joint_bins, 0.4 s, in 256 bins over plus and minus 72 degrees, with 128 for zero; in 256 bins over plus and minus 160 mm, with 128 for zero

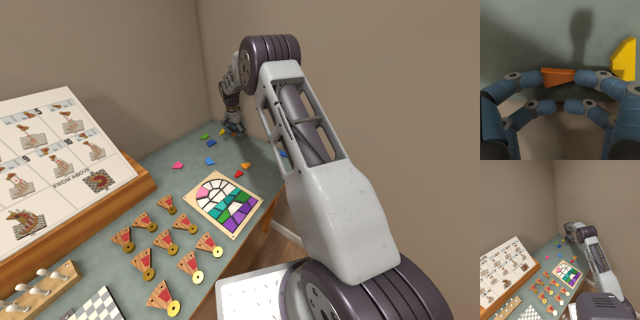R joints -6 56 66 -10 53 -32, 1043 41 815, 11 -12 -99, 72 69 0, 33, tips 19 -26 132, 18 23 132, -18 12 128, -18 -12 127. Torso joints 346. Base. Head -12 44. Camera 313 173 1322, 70 -15 -70, -21 -98 0

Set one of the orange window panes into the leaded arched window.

128 127 128 128 130 128 37 128 128 128 128 128 128 128 128 128 128 128 128 128 128 128 128 128 128
